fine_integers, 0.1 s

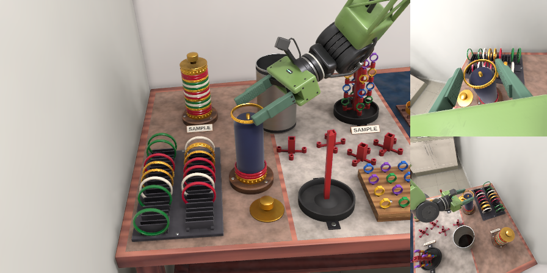R 926 -42 1035, 45 82 -35, 88 -48 1, 68. Base. Camera 464 584 1515, 56 -60 -57, -77 -63 -10
92610,-4152,103519,-18777,-11237,-13161,6844,0,0,0

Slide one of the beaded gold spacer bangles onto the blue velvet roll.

92634,-4236,100364,-18790,-11268,-13143,6462,11,21,-1
